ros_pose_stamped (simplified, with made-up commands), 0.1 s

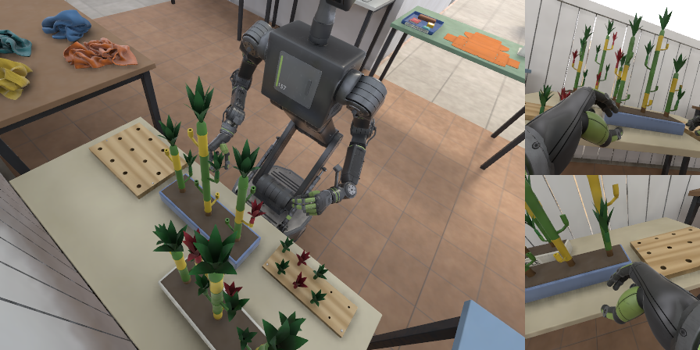R 350 -108 57, 35 62 -70, 87 -49 0, 37, tips 15 20 124, 24 73 126, 7 73 125, -10 41 66, -21 40 59. L 268 211 75, 57 -74 -35, -76 -32 -56, 28, tips 14 -25 125, 24 -68 125, 6 -69 125, -10 -41 66, -21 -40 59. Base. Camera 801 363 872, -53 -31 -79, -64 76 13
right_pose: {position: {x: 0.3497, y: -0.1083, z: 0.0569}, orientation: {x: -0.797, y: -0.465, z: -0.333, w: 0.192}}
right_gripper: {position: 0.0373}
right_thumb: {thumb_x: 0.0151, thumb_y: 0.0205, thumb_z: 0.1245}
right_index: {index_x: 0.0242, index_y: 0.0726, index_z: 0.1259}
right_middle: {middle_x: 0.0065, middle_y: 0.0729, middle_z: 0.1255}
right_ring: {ring_x: -0.0098, ring_y: 0.0405, ring_z: 0.0660}
right_little: {little_x: -0.0211, little_y: 0.0395, little_z: 0.0592}
left_pose: {position: {x: 0.2682, y: 0.2113, z: 0.0747}, orientation: {x: 0.584, y: -0.577, z: 0.565, w: 0.078}}
left_gripper: {position: 0.0283}
left_thumb: {thumb_x: 0.0145, thumb_y: -0.0251, thumb_z: 0.1246}
left_index: {index_x: 0.0241, index_y: -0.0681, index_z: 0.1249}
left_middle: {middle_x: 0.0061, middle_y: -0.0686, middle_z: 0.1252}
left_ring: {ring_x: -0.0098, ring_y: -0.0406, ring_z: 0.0663}
left_little: {little_x: -0.0215, little_y: -0.0395, little_z: 0.0593}
base: {forward: 0.0000, left: 0.0000, turn_left: 0.000}

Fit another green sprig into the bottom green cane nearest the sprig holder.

right_pose: {position: {x: 0.3498, y: -0.1076, z: 0.0568}, orientation: {x: -0.798, y: -0.466, z: -0.332, w: 0.191}}
right_gripper: {position: 0.0375}
right_thumb: {thumb_x: 0.0149, thumb_y: 0.0203, thumb_z: 0.1246}
right_middle: {middle_x: 0.0065, middle_y: 0.0737, middle_z: 0.1257}
right_ring: {ring_x: -0.0098, ring_y: 0.0405, ring_z: 0.0661}
right_little: {little_x: -0.0208, little_y: 0.0395, little_z: 0.0592}
left_pose: {position: {x: 0.2684, y: 0.2121, z: 0.0744}, orientation: {x: 0.584, y: -0.577, z: 0.565, w: 0.078}}
left_gripper: {position: 0.0284}
left_thumb: {thumb_x: 0.0145, thumb_y: -0.0246, thumb_z: 0.1242}
left_index: {index_x: 0.0241, index_y: -0.0685, index_z: 0.1249}
left_middle: {middle_x: 0.0062, middle_y: -0.0694, middle_z: 0.1252}
left_ring: {ring_x: -0.0098, ring_y: -0.0406, ring_z: 0.0659}
left_little: {little_x: -0.0213, little_y: -0.0395, little_z: 0.0590}
base: {forward: -0.0016, left: 0.0250, turn_left: 0.000}
